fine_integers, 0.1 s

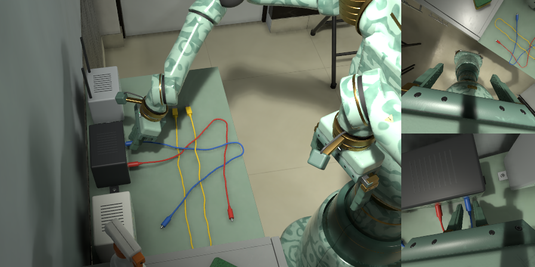R 565 -412 829, 44 -14 -89, -30 -95 0, 24. L 341 70 1151, 0 0 -100, 0 -100 0, 110. Base. Camera 774 386 1893, -28 -55 -79, -89 46 0
56498,-41196,82857,29518,-4564,7129,2409,34072,7017,115114,-31409,-8,18,11000,0,0,0

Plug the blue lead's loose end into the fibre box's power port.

56317,-41205,83197,29521,-4565,7119,2409,34091,7007,115105,-31409,-8,13,11000,15,-7,2
